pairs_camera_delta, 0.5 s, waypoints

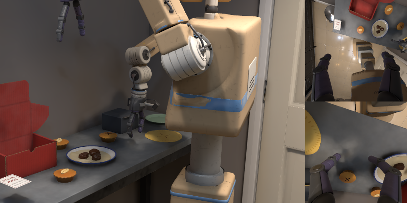R -68 122 1925, -9 96 27, -38 22 -90, 70, tips 0 -49 146, 0 38 140. L -239 -199 1446, -4 96 26, 30 -24 92, 126, tips 0 75 146, 0 -74 147. Base. Camera 681, 3 -97 -26

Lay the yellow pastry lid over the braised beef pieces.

R: position x=+78 y=-8 z=+82 rotation rx=-0.9 ry=-3.1 rz=-3.4 grip=-28 thumb thumb_x=+0 thumb_y=+19 thumb_z=-16 index index_x=+0 index_y=-10 index_z=-10 | L: position x=+0 y=+0 z=+0 | base forward=+0 left=+0 turn_left=+0.0
